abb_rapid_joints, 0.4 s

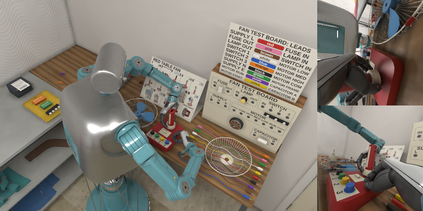R joints 26 42 -47 87 130 -47 -63, 394 -92 53, -22 71 -66, 57 65 50, 0, tips 15 41 124, 22 50 125, 4 49 124. L joints 88 9 -121 57 -27 74 14, 431 7 65, 0 -57 -82, 100 1 0, 47, tips 19 -16 124, 21 -77 126, 5 -79 125. Torso joints 349. Base. Camera -235 -810 1281, 41 57 -71, 83 -56 2
T_ROB_R: MoveAbsJ [25.7,41.7,-46.8,87.3,130.3,-46.9,-63.2], vmax, fine, tool0;
T_ROB_R: g_MoveTo 0.0;
T_ROB_R: Set_thumb [14.5,40.9,123.6];
T_ROB_R: Set_index [21.6,50.5,125.2];
T_ROB_R: Set_middle [4.0,49.3,124.1];
T_ROB_L: MoveAbsJ [87.6,8.9,-121.1,57.0,-26.7,74.0,13.7], vmax, fine, tool0;
T_ROB_L: g_MoveTo 46.7;
T_ROB_L: Set_thumb [18.9,-16.3,124.0];
T_ROB_L: Set_index [21.1,-76.7,125.6];
T_ROB_L: Set_middle [4.6,-79.3,125.4];
Set_torso [349.1];
Set_base [0.0,0.0,0.0];

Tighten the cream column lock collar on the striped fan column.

T_ROB_R: MoveAbsJ [25.7,41.5,-47.0,86.8,130.2,-47.1,-63.3], vmax, fine, tool0;
T_ROB_R: Set_thumb [15.5,43.0,123.0];
T_ROB_R: Set_index [20.9,47.4,124.3];
T_ROB_R: Set_middle [3.9,49.6,124.0];
T_ROB_L: MoveAbsJ [86.5,6.1,-120.8,52.2,-27.2,78.2,10.7], vmax, fine, tool0;
T_ROB_L: g_MoveTo 31.3;
T_ROB_L: Set_thumb [14.1,-22.5,123.5];
T_ROB_L: Set_index [21.2,-71.5,125.1];
T_ROB_L: Set_middle [4.8,-74.8,124.9];
Set_base [-0.1,0.1,0.0];
